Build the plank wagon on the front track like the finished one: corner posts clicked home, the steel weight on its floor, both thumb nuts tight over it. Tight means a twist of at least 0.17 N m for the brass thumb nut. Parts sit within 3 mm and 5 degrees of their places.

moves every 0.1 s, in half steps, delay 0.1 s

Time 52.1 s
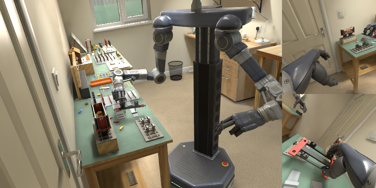C526 R454653539505584446507446416052t515514624i524581625m507581625r490542556l478542551e514644617 L571639434458583536590533529076t515498625i524406626m506407625r490460566l479461559e640625491

R509454490488496476500 L437472563520502518500t500505499i500497499m500497500r500500501l500500501
R509470490487496473500e478492510 L435472562519502520500
R510480488488496471500 L436472560517500520500i500496500
R510484488488496471500 L437472563517500520500
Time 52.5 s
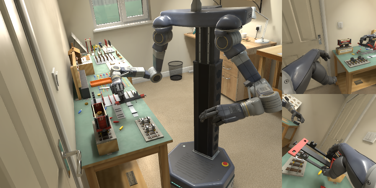C526 R456642537520578440499439421052t515514624i524581625m507581625r490542556l478542551e508642620 L556632448447571547585541533071t515495625i524409625m506409625r490460566l479461560e635632497

R510484488488496471500 L437472563519502520500e472528531
R510484488488496471500 L437472563519502520500e474524532
R512484487487496473500 L436472560517500520500
R512486487489496474500 L435472562517500520500
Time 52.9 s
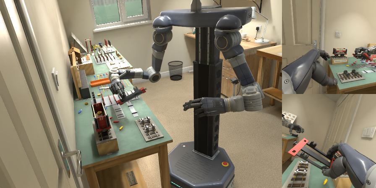C526 R459638534538565435487434426052t515514624i524581625m507581625r490542556l478542551e506642619 L541626462438555556578548539076t515498624i524408626m506408625r490460566l479461560e628638505

R512486489490496472500 L437472563519500520500
R512484489488498471500 L437472563519500520500
R512484487488498471500 L437474563518502518500e468516538
R512486487488496471500 L437474563518502518500e471514535
